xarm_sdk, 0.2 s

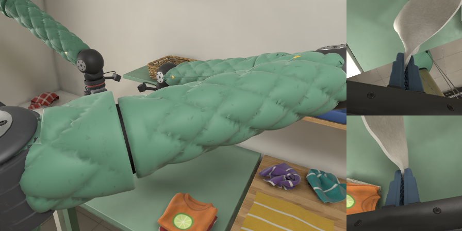R 673 -83 1075, -2 24 -97, 87 48 10, 3. L 567 76 1106, 3 -15 -99, -52 -85 12, 3. Base. Camera -31 -546 1558, 77 43 -46, 50 -87 3
right.set_servo_cartesian([672.9, -83.4, 1075.4, 174.3, -12.5, 119.7])
right.set_gripper_position(23)
left.set_servo_cartesian([566.8, 75.5, 1106.2, 173.3, -5.7, -30.6])
left.set_gripper_position(23)
base.move(0.0, 0.0, 0.0)

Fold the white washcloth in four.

right.set_servo_cartesian([668.8, -88.5, 1081.1, 177.0, -8.8, 122.3])
right.set_gripper_position(1)
left.set_servo_cartesian([555.9, 77.9, 1096.9, 176.5, -5.8, -37.9])
left.set_gripper_position(2)
base.move(0.0, -0.1, 0.0)
